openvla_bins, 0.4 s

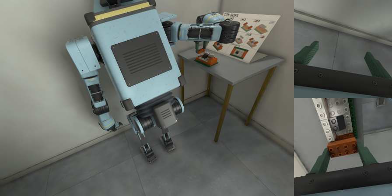R 432 -390 1060, 17 76 63, -90 39 -22, 62. L -308 300 1342, 14 29 95, 86 -51 3, 110. Base. Camera 1251, -18 -76 -63

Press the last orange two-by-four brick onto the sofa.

132 145 140 128 128 128 122 128 128 128 128 128 128 255 128 128 128
